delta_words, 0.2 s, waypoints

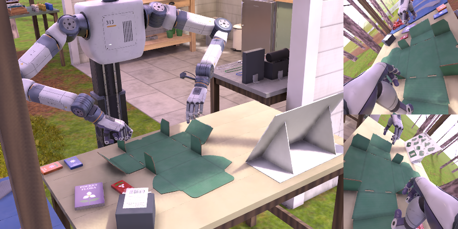R -250 768 1492, 10 99 1, 99 -10 10, 25, tips 17 19 106, 16 75 107, 6 44 74, -10 40 66, -22 39 60. L 59 769 1715, -4 100 -9, 41 10 91, 66, tips 16 -1 124, 17 -99 125, 4 -64 116, -11 -49 105, -20 -39 86. Base. Camera 880, -2 40 92, 100 5 0

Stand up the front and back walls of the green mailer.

R right 0 open 1t500500500i500500500m500500500r500500500l500500500 L right 0 open 30t500512500i504493499m500464509r499448518l492437518 B500500500
